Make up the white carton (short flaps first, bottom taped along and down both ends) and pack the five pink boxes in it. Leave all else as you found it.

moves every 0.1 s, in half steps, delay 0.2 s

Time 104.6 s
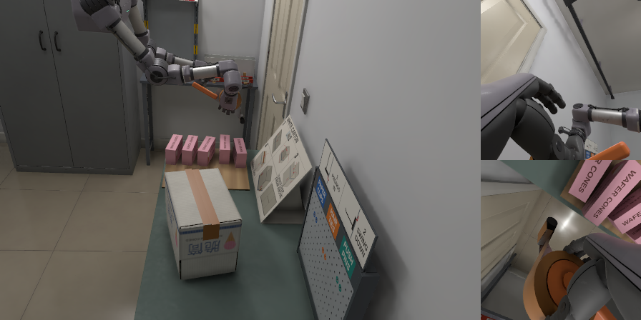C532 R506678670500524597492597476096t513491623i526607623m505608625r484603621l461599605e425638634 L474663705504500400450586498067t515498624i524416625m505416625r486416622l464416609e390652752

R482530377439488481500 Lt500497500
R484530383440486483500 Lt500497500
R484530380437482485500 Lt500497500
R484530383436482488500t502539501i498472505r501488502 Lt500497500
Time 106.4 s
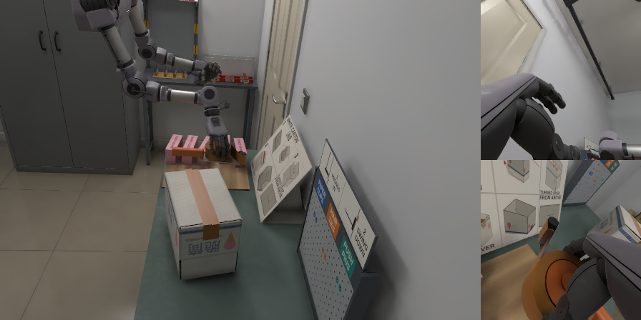C532 R496702593500600500541500409096t516489623i526607623m505607625r484602622l461599605e404651625 L474663706504500400450586497060t515491624i524416625m505416625r486416622l464416609e391651753

Ri498472505
Ri499472505
R502504499i499472505
R502534496i499472505
R501562494i499472505
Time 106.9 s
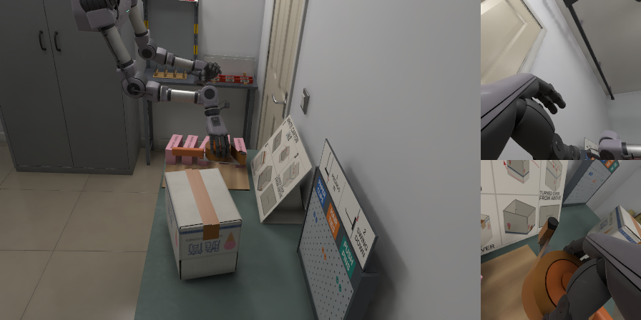C532 R496701593500600500541500409096t516489623i526607623m505607625r484602622l461599605e404651625 L474663706504500400450586497060t515491624i524416625m505416625r486416622l464416609e391651753

R499574496i499472505
R501570497i499472505
R502562499i499472505
R500552500i499472505
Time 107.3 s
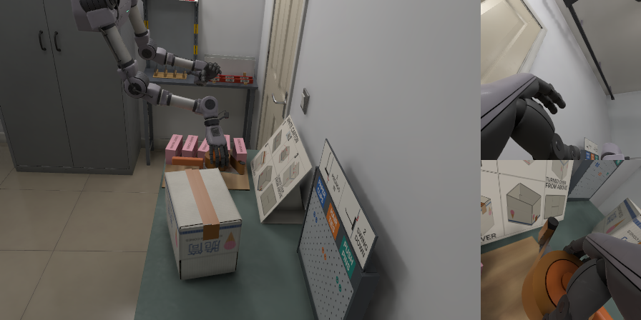C532 R496715592500600500541500409096t516489623i526607623m505607625r484602622l461599605e405650624 L474663706504500400450586497060t515491624i524416625m505416625r486416622l464416609e391651753

R500538500i499472505
R501526497i499472505
R502512499i499472505
Ri499472505r501490502
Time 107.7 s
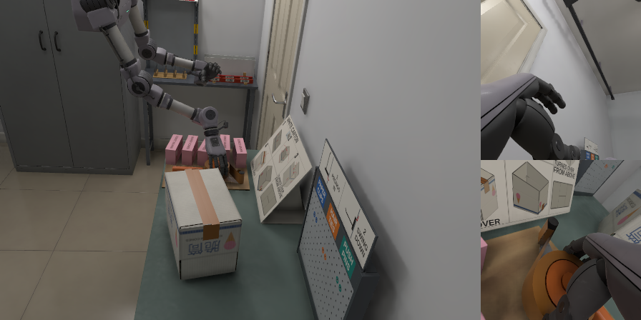C532 R496725592500600500541500409096t516489623i526607623m505607625r484602622l461599605e409649623 L474663706504500400450586497060t515491624i524416625m505416625r486416622l464416609e391651753

R500500500t498541501i499473505
Ri499473505
Ri499473505
Ri499472505
R500502500i499472505
R498502501i499473505
Rt500541501i499473505
Ri499473505r501490502
Ri499472505
Rt500538501i499474505m499480501
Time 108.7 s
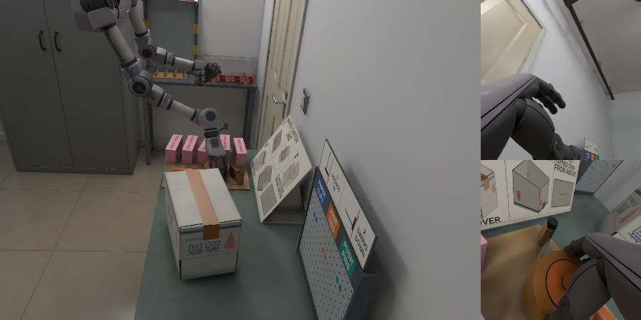C532 R496726592500600500541500409096t514489623i526607623m505607625r484603622l461599605e410648623 L474663706504500400450586497060t515491624i524416625m505416625r486416622l464416609e391651753

Rt500518502i500488503m500489501r500496501
Rt500499500i500500501m500499500r500500499
Ri500501500m500501500r500501500
Rl500501499
R500502500t500501500i500497500m500500499r500500501
Rt499500500i500498500m500500499r500501500l499502499
Rt500496499i500503497m500504496r500505498l499505497
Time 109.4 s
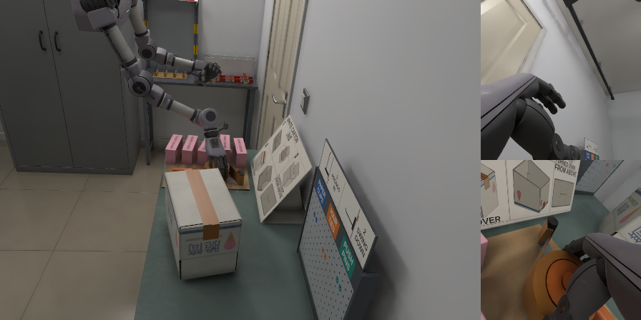C532 R496727592500600500541500409096t515487622i527612621m505610625r484605622l461599605e410649623 L474663706504500400450586497060t515491624i524416625m505416625r486416622l464416609e391651753

Rt500491496i501509493m500508494r499509495l498508495
Rt500486493i502514489m500511493r499509495l498508494
Rt500490495i501511493m500508495r499509494l498508494
Rt500496498i501505497m500503498
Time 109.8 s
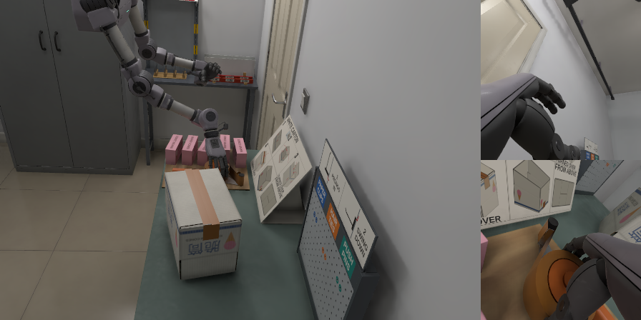C532 R496727592500600500541500409096t515483621i527614618m505613621r484609620l460602603e410648623 L474663706504500400450586497060t515491624i524416625m505416625r486416622l464416609e391651753

Ri500500501m500499500l499504497
Rt500501500i500498502m500498501l499504497
Ri500498502
Ri500497502m500499501l499504497
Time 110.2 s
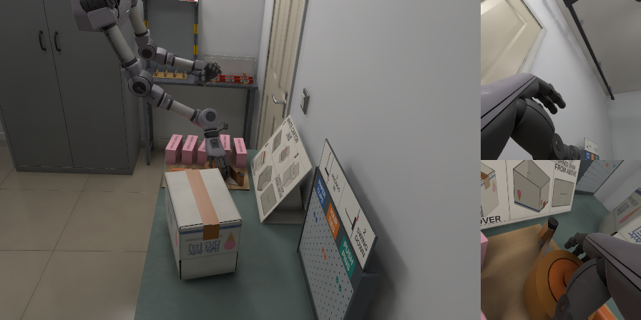C532 R496727592500600500541500409096t515475617i528624612m505620617r483618614l459608600e410648623 L474663706504500400450586497060t515491624i524416625m505416625r486416622l464416609e391651753

Ri500497502l499504497
R500494500i500497503
R500484500i500497502
R500468500i500497502
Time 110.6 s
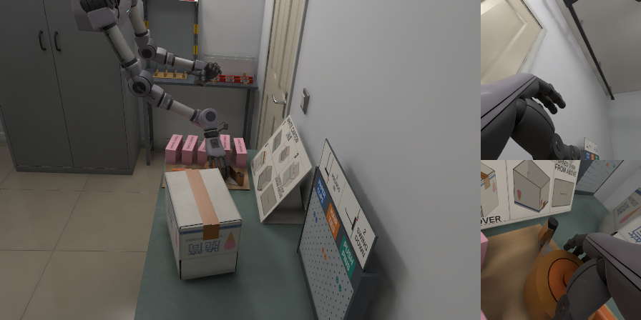C532 R496727592500600500541500409096t515476617i528621614m505619618r483618614l458612596e410648623 L474663706504500400450586497060t515491624i524416625m505416625r486416622l464416609e391651753

R500450500
R500434500
R500416500
R500410500
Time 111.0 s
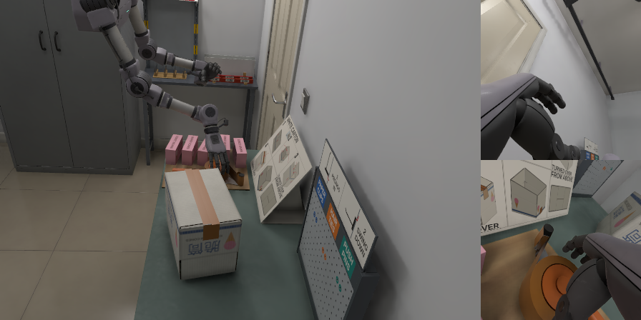C532 R496720592500600500541500409096t515476617i527617617m505619618r483618614l458613595e407650624 L474663706504500400450586497060t515491624i524416625m505416625r486416622l464416609e391651753

R500408500
R500434500
R500470500
hold
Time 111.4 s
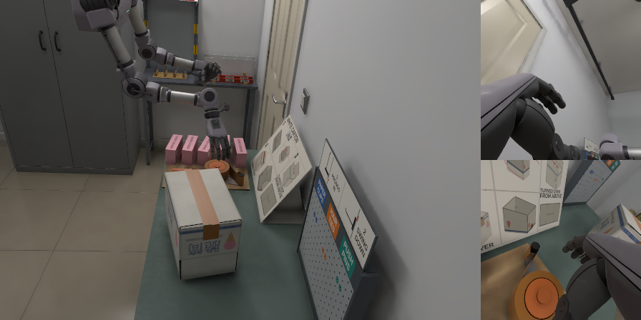C532 R496704592500600500541500409096t515476617i527617617m505619618r483618614l458613595e404651624 L474663706504500400450586497060t515491624i524416625m505416625r486416622l464416609e391651753

hold
R500492500t500501500i500501500l500499500 L498500501502502499500l500501500
R495450503504494502500t500504501i500497502m500496502r500497502l501496503 L491498504509508496500t500496500i500504500m500504500r500504500l501504500
R488410508509486506500t500505502i499495503m500495503r500496503l501495503 L482496510519514492500t500495500i500505500m500505500r500505500l501505500
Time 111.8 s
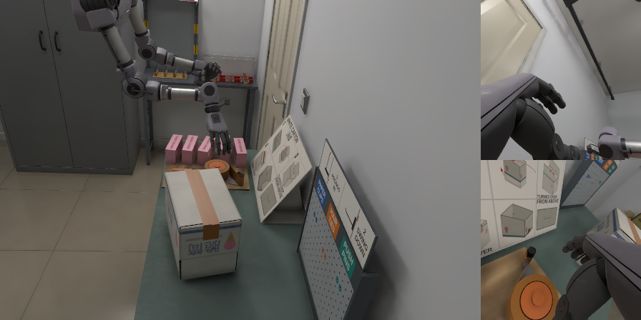C532 R496697592500600500541500409096t515476617i527617617m505619618r483618614l458613595e404651624 L474663706504500400450586497060t515491624i524416625m505416625r486416622l464416609e391651753

R477424516517468515500t500505503i499495503m500495503r500496503l501495503 L480496513522516490500t500495500m500505500r500505500l501505500
R464456522525450519500t500505503i500496503m500496503r500495503l501495503 L480496513524518489500t500495500i500505500m500505500r500505500l501505500
R456476525528440520500t500502501i500496503m500496503r501495503l501495503 L479496512523518492500t500496500i500505500m500505500r500505500l501505500
R457478526526438516500t500499499i499495503m500496503r501495503l501495503 L478496510523518492500t500496500i500505500m500505500r500505500l501505500
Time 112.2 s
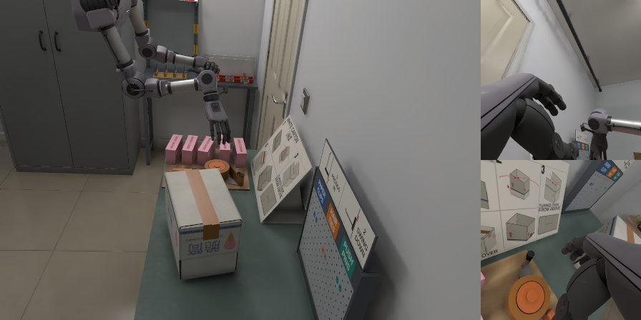C532 R493684594495600506552508415096t515480619i527613620m505614621r483615617l460605601e403651623 L471663707496511401455588511051t515487624i523421625m505420625r486421622l465421609e390651756

R460480527524438510500i499494503m500495502r500495503l501495503 L478496510523516492500t500496500i499505500m500505500r500505500l501505500
R462480526524436508500t500501501i499494503m500495502r500495502l501496502 L479496512526516492500t500496500i500505500m500505500r500505500l501505500
R462482526522434504500t500504502m500495501r500495501l501497502 L476496511527514494500t500496500i499505500m500505500r500505500l501505500
R462482526520434501500t500505503i500496502m500496501r500495500l501498501 L478496510528514491500t500496500i499505500m500505500r500505500l501505500
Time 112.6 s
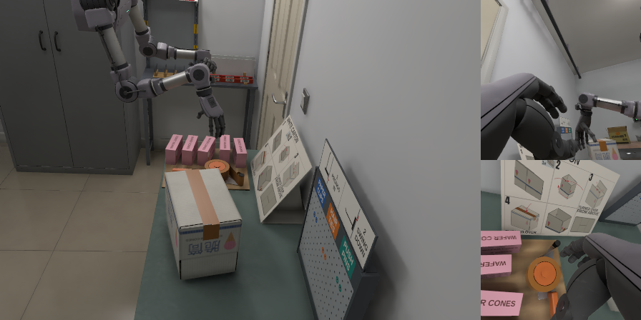C532 R483679600478596518581528449096t515482619i526608623m505609624r484609620l461597606e398653614 L466663710485529405463587532041t515482624i523426625m505426625r487426622l466427609e390649760

R462482526519436497500t500505503i500495501m500496501r500495500l501497501 L478496510528512491500t500496500i499505500m500505500r500505500l501505500
R462482526520436494500t500505502m500494500r501494500l500498501 L478496510527512494500t500495500i499506500m500505500r500505500l501505500
R464482525520436494500t500506502i500496500r501494500l500498501 L475496510527510494500t500495500i499506500m500505500r500505500l501505500
R464484525520436491500t500506502i500496500m500496500r501494500l501497501 L475496510527510494500t500495500i499506500m500505500r500505500l501505500
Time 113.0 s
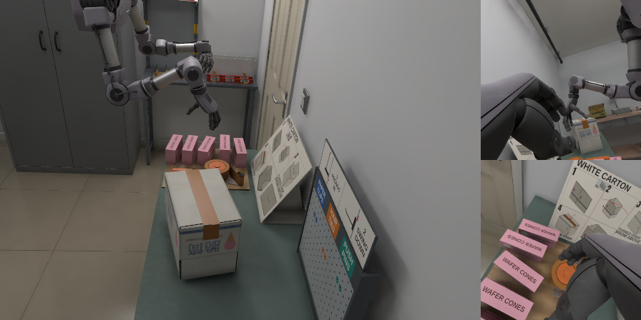C532 R475675606468593518594533497096t515486622i526601626m505604625r484602621l462593607e392652602 L461663713478548415473580553030t515478624i522433626m505433625r487433622l468433609e388648764

R465484524520436487500t500507501m500495500r501494500 L477496508529508493500t500495500i499506500m500505500r500505500l501505500
R462484523520436487500i500496499m500495500r501494500l501497501 L477496508530506494500t500495500i499506500m500505500r500505500l501505500
R464482522520438487500t500504500i500497500m500495500r501494500l501495501 L475496510530506494500t500495500i499506500m500505500r500505500l501505500
R464484522520440484500t500504500i500496500m500495500r501494500l501493501 L477496508529506493500t500495500i499506500m500505500r500505500l501505500
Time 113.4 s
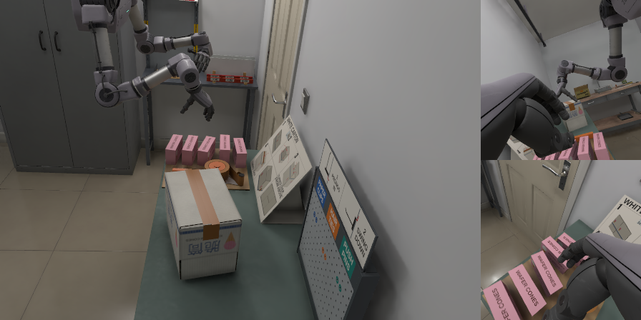C532 R467671611467593514586523546089t515493625i525596626m505598625r485595621l463590609e386649588 L455663715476566429481568570018t515472624i522440626m505439625r488439622l469439609e385648767

R464484522522438483500t500504500i499495500m500495500r501494500l501495500 L474496508529504493500t500495500i499506500m500505500r500505500l501505500
R464484522524438482500t500504500m500495500r501495500l501497500 L472496509529502493500t500495500m500505500r500505500l501504500
R466484521525440480500t499504500i500496500m500495500r501495500l501497500 L475498510529500493500t500495500m500505500r500504500
R466484521527440479500t499504500i500495500m500495500r500495500l501496500 L475498510529500493500t500495500
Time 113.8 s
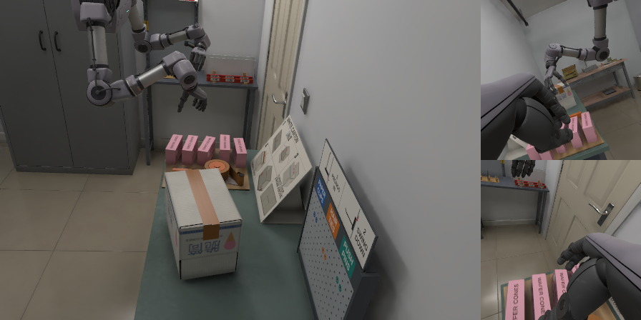C532 R460668616472595513562508578079t515498625i525592626m505592625r486588621l464583610e384644578 L451662718477580444486554583007t515467625i521446626m505444625r488444622l470444609e381648769

R466484518527442479500t500504500i500495500m500495500r500495500 L474498508529498493500t500495500
R469484518525446480500t500503500i500495500m500495500r500495500l501497500 L474498508528498491500t500495499i500503499m500501499r500501500
R480492509517468489500t500504500i500495500m500495500r500495500l501497500 L483498504517498493500t501483494i499509496m500504498
R493498504508488497500t500504500i500495500m500495500r500495500l501496500 L494500502506500498500t502482493i499510496m500504498
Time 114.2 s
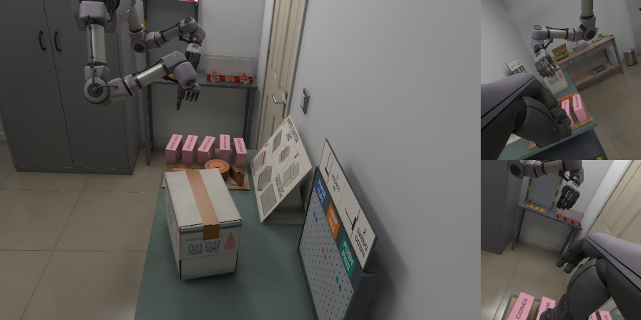C532 R452663621480596520515483597067t515504625i524585625m505585625r486581621l465579610e383640572 L445662721482592465489533594000t515461625i521449626m505450626r489449622l471448609e376648769

Rt500504500i500495500m500495500r500495500 Lt502487495i499507497
Rt500504500i500495500m500495500r500495500l501497500 Lt501496498i500504498m500501499
Rt500504500i500495500m500495500r500495500l501496500 Lt501499499i500502499m500501500
Rt500505500i500495500m500495500r500496500 Lt500499499m500501500
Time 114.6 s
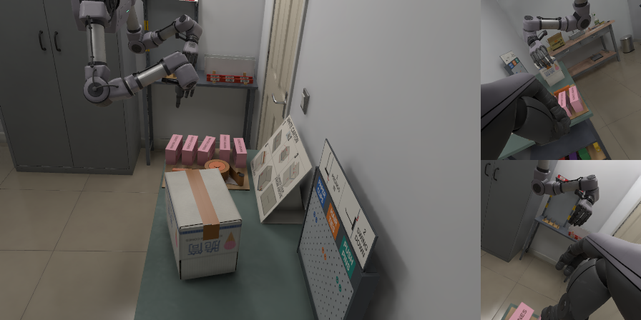C532 R449662623482595524499475597056t515508625i523579625m505579625r487575621l466575610e384639571 L443662722485595473489526596000t515457624i521449626m505450625r489449622l471448609e374649768

Rt500505500i500495500m500495500r500496500l501496500 B500496500
Rt500506500i500495500m500495500r500496500l501496500 B500490501
Rt500506500i500495500m500495500r500496500l501495500 B500483502
Rt500506500i500495500m500495500r500496500l501495500 B501478503
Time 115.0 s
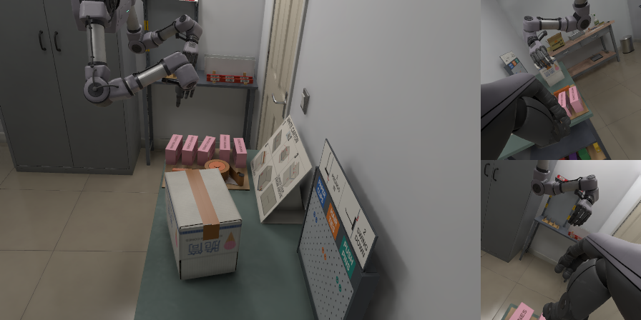C532 R449662623482595525499475597045t515513625i523573625m505573625r487569621l467571610e384639571 L443662721485595472489526596000t515459624i521449625m505451625r489449622l471448609e374649767

Rt500506500i500495500m500495500r500496500l501494500 L500500500 B501472504
Rt500506500i500495500m500495500r500496500l501494500 B502467505
Rt500506500i500495500m500495500r500496500l501494500 Lt501497499 B502461506
Rt500506500i499495500m500495500r500496500l501494500 Lt501496499i500503499 B502456507
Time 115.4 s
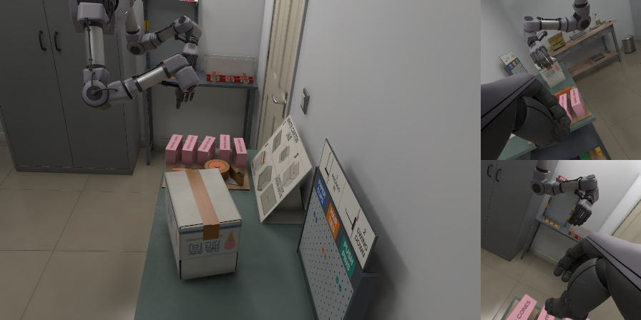C532 R450662614482595524498475597032t515520625i522567625m505566625r488564621l468564610e386639562 L443662713485595472488526596000t515459624i521449625m505451625r489449622l471448609e374649758

Rt500506500i499495500m500495500r500496500l501494500 B502453507
Rt500506500i499494500m500495500r500496500l501494500 B502448507
Rt500506500i499494500m500495500r500496500l501495499 B503444508
Rt500506500i499494500m500495500r500495500 B503440509
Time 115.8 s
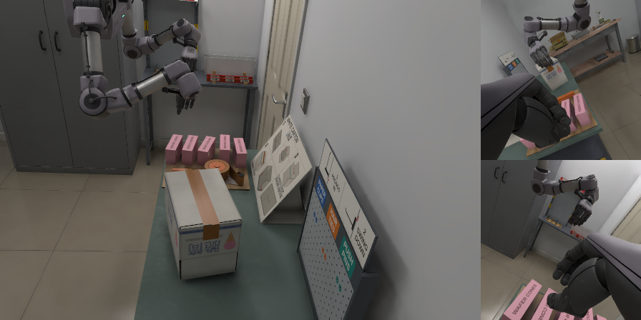C532 R453662597481595524497475597019t515527625i522561626m505560625r488560621l470557610e389639544 L443662696486595472486526596000t515459624i521449625m505451625r489449622l471448609e374649740

Rt500506500i499494500m500495500r500495500 Lm500500499 B503436510
Rt500506500i500495500m500495500r500495500 B503433510
Rt500506500 B504431510
Rt500507499i500498499 B504429510
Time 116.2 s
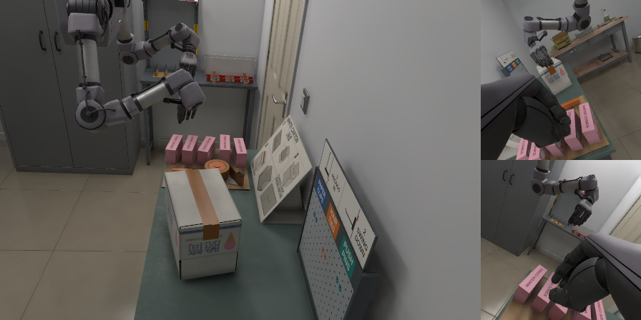C532 R456662578481595524494475597007t515533625i521555626m505555626r489555622l471552609e395639519 L445662676486595472484526595000t515459624i521449625m505451625r489449622l471448609e374649715

Ri500497498m500498499 B504427510
Rt502516494i499491496m500495498 Lm500501500 B503428511
Rt502515494 B503428511
Rt501505498i500496499m500499499 B504426511
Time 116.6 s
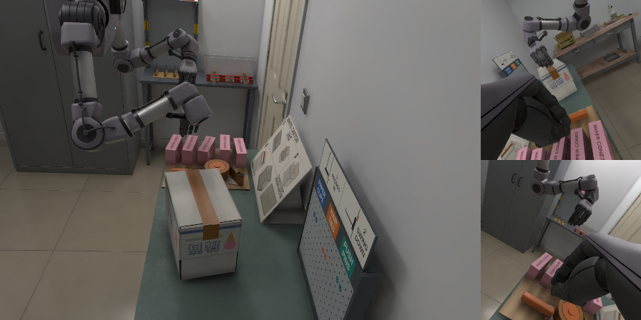C532 R463662546480595523491475596000t515540625i521551626m505551625r489551621l471552609e403639490 L448662644487595471481526595000t515459624i521449625m505450625r489449622l471448609e376649685

Rt501502499i500497499 B504424511
Rt500502499i500497499 B504427510
Rm500499500 B504428510
Rt500503499i500498499 B504431510
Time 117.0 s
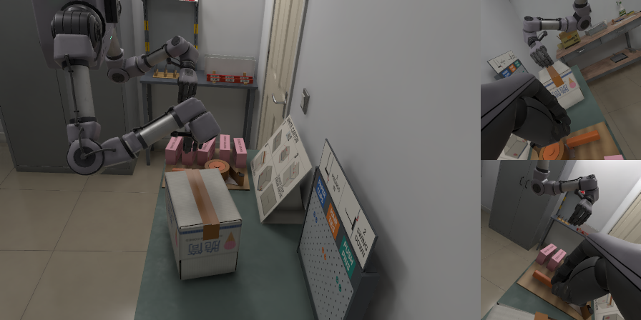C532 R470662518479595522488475596000t515541624i521551626m505550625r489551621l471552609e411639459 L452662615489595470478527594000t515459624i521449625m505450625r489449622l471448609e379649653

B503433510
R500500500 B503435510
B503436510
B503440509
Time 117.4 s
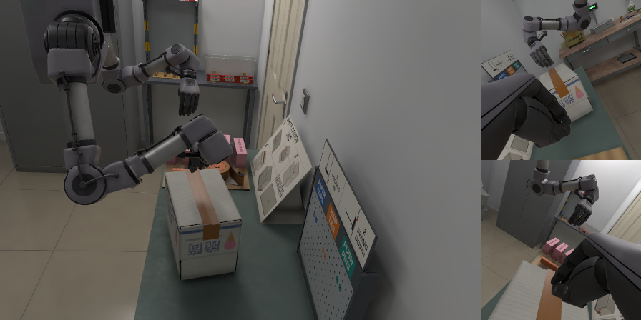C532 R477662494478595522485475596000t514541624i521551625m505550625r489551621l471552609e421639431 L456662591489595470475526593000t515459624i521449625m505450625r489449622l471448609e382649624

Rt501503499 B503445508
B502449507
Rt501504499i500497499 B502452507
B502458506
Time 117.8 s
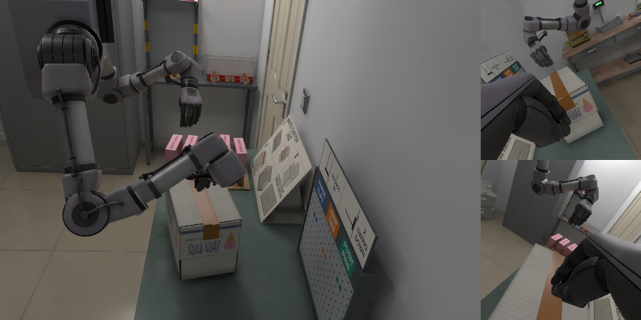C532 R485662468478595521482475595000t515541624i521551625m505550625r489551621l471552609e430639406 L461662564490595470472526592000t515459624i521449625m505450625r489449622l471448609e386649598

B502464505
B501469505
B501474504
B501479503
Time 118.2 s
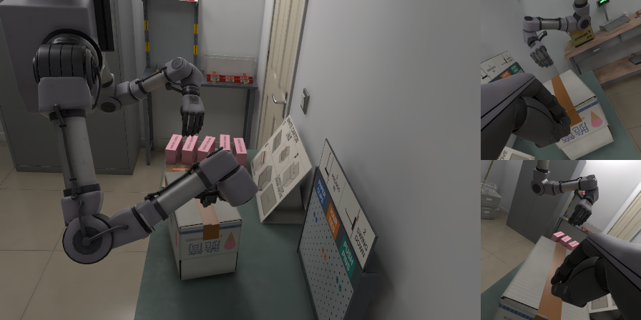C532 R490662452477595521481475595000t515541624i521551625m505550625r489551621l471552609e436639389 L465662547491595470471526592000t515459624i521449625m505450625r489449622l471448609e389649580

B501485502
Lt500497499 B500491502
hold
hold
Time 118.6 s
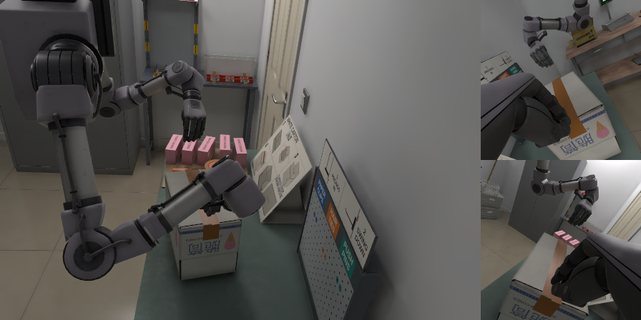C532 R493662444477595520480475595000t515541624i521551625m505550625r489551621l471552609e440639380 L466662539491595470470526592000t515459624i521449625m505450625r489449622l471448609e390649571

hold
hold
R502508499503500501500 L499508498497500499500
R504544495518502505500 L501544494482496495500
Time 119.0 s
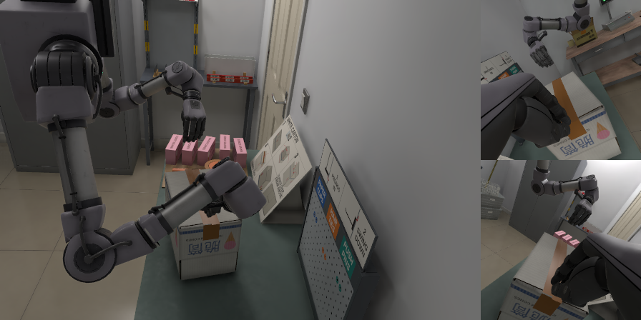C532 R493662443477595520480475595000t515541624i521551625m505550625r489551621l471552609e440639380 L466662539491595470470526592000t515459624i521449625m505450625r489449622l471448609e390649570

R509584492536504510500 L502584489466490489500
R509604489542504512500 L500604486458488488500
R514608488543506514500t500503499 L503606486457488486500
R515602490541506511500 L504602485459488486500
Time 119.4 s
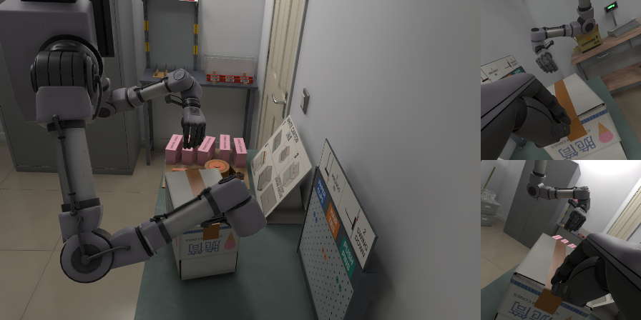C532 R494671443474591533482462591000t515541624i521551625m505550625r489551621l471552609e438640380 L467671537495591458468539587000t515459624i521449625m505450625r489449622l471448609e385649569

R510598491537504509500 L503596483462490487500
R503592501527502508500t501504499 L505590482470492491500
R499584513518502505500 L508584480481494493500
R493562522 L508564473
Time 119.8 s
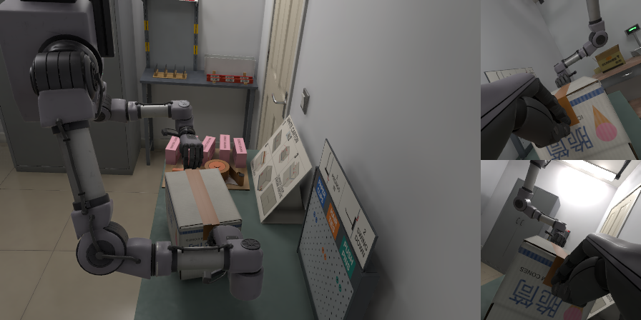C532 R496693442468573560490434575000t515541624i521551625m505550625r489551621l471552609e443645391 L468692532508573432467566567000t515459624i521449625m505450625r489449622l471448609e385651563

R490542528501500502500 L508544468
R490522528 L509520470501500502500
R494506526t500503499 L509506474
R496500515 L506500484
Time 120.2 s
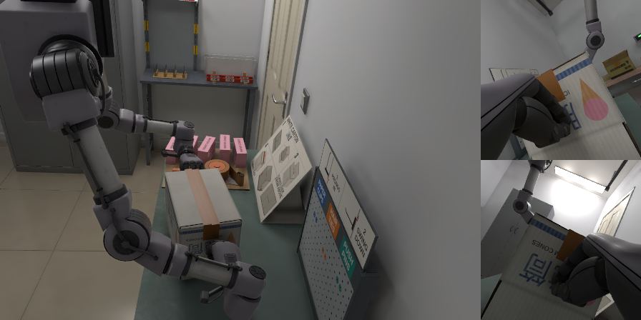C532 R495706446467567567492427568000t515541624i521551625m505550625r489551621l471552609e452646402 L470706527512566426467573560000t515459624i521449625m505450625r489449622l471448609e393653556

L502502489500500500500t501496499m500498501
hold
Rt501504498
Rm500504501 L502500492
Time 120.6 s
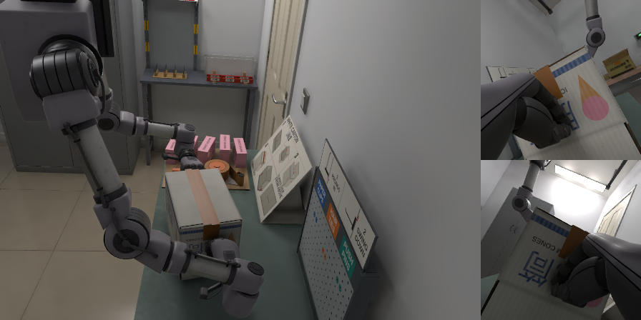C532 R495707449467567567492428569000t515540624i521550625m505546623r489551621l471552609e450647403 L471707524512566426467573560000t515461624i521451625m505454623r489449622l471448609e394654554

R497482507496500512500m500504502 L503482491496500512500
R497456507493500529500m500504502 L504456492489500527500
R500448507490502543500 L507446496482500541500
R502454506488504554500 L508452494479500551500
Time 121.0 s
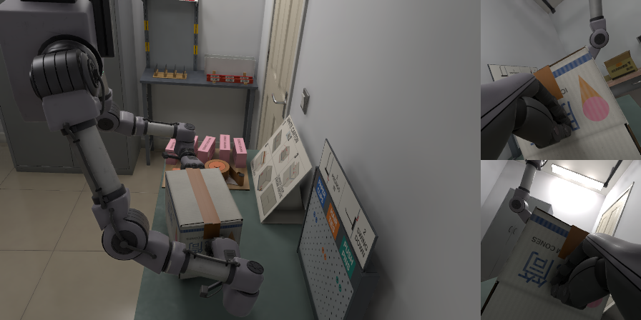C532 R494704449463566566497429570000t515539624i521550625m505545623r489550621l471552609e450647403 L471704524508565425462572558000t515461624i521451625m505455623r489449622l471448609e393654554

R502468506489506558500 L509466496475498553500t500495498i500499500
R501480504491506559500 L508478494474498554500
R499490506491508559500m500505502 L507488496474496554500
R501496504491510559500 L507496496475494553500
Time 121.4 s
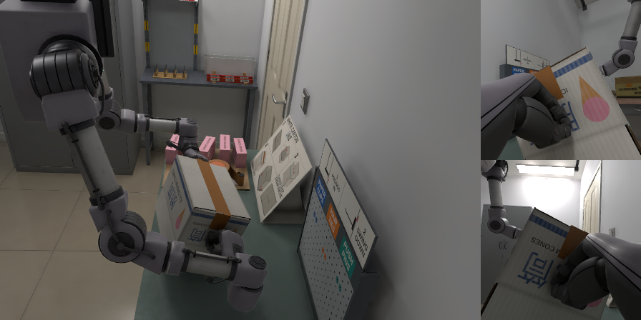C532 R494695449442553563525439575000t515539624i521549625m505545623r489550621l471552609e449647400 L471695524488552415438562547000t515461624i521452624m505454623r489449622l471448609e394653556

R497506502491510559500 L506504494476492555500t501496499
R498512504490512557500 L506512494476492555500
R498514504490514557500t500504499 L504516495476490555500i500498501
R498518504489516558500 L504516495479488555500
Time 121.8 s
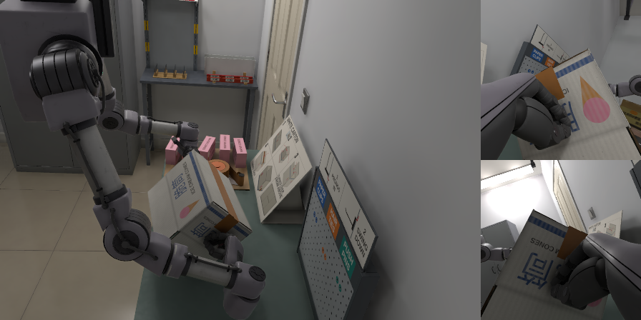C532 R494694449430532564550457575000t515539624i521548624m505546623r489551621l471552609e451646401 L472694523477531408417543536000t514461624i521452624m505454623r489449622l471448609e397653556

R497518502488516557500i500501501 L503516493481488554500
R497514502486516555500 L503514493481486554500t500496498
R497512502485516556500 L503512493483486557500i500497501
R495510503484516554500 L503508493485486556500i500496501
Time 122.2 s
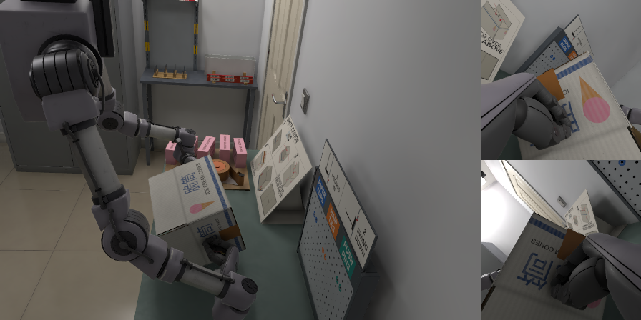C532 R494697448430505571571493570000t514538624i520547624m505547624r489551621l471552609e450647401 L473697523477504403403507523000t514462624i520453624m505452624r489449622l471448609e397654555

R495506503482516556500t501504498i500503501m500501501 L503504493488488557500t501496499
R494500502482516556500 L503500493488488557500
R495496503481516554500i500504501 L502498492490488557500
R495496503479514555500 L503496491490490557500
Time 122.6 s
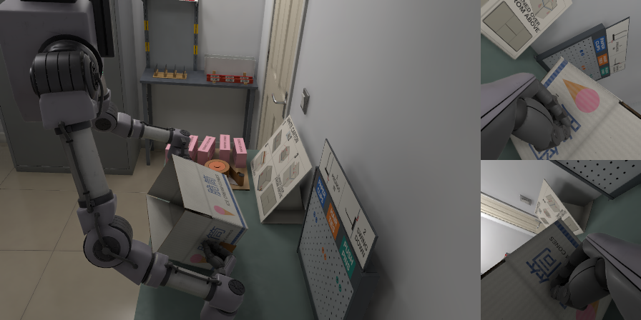C532 R494698448440488579573531560000t514537624i520546624m505548624r489551621l471552609e442648397 L473698523488487402406469515000t514462624i520453623m505452624r489449622l471448609e391654554

R495496503479512555500 L504496492490492557500i500496502
R498498504479512555500 L504496492491494559500
R497500507479510555500t501504499 L504500492493494561500t500497499
R497504507480508557500 L504504492491496559500i500495502
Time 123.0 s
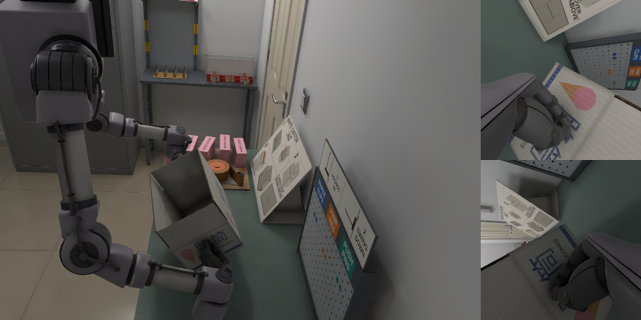C532 R494697448455480587559566546000t514537624i520546623m505548624r489551621l471552609e432648392 L475698523503478402426434513000t514462624i520453623m505452624r489449622l471448609e385654552

R497510507480506557500i500505502 L506510491490498557500
R497518507480506557500 L506518491490500557500
R497526507482504558500 L505528489490500560500
R497534507485502556500 L503534491489502558500
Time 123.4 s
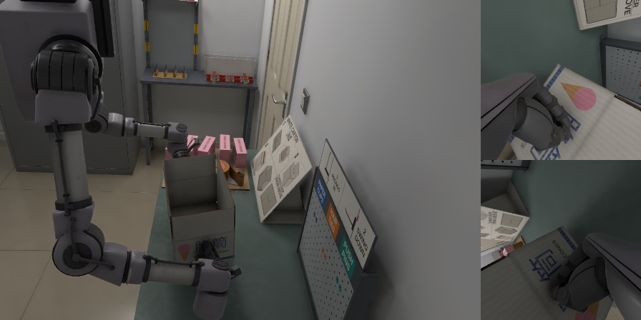C532 R494700447469478592528591531000t514537624i520546624m505547624r489551621l471552609e429648391 L476700523515476404460410516000t513462624i520453623m505452624r489449622l471448609e385654549

R498540508487502552500 L504538492488502554500
R500540510489500544500 L504540492489502544500
R498538508492500532500 L503538491492502532500
R500532507495500521500t501503498 L503530491495502521500
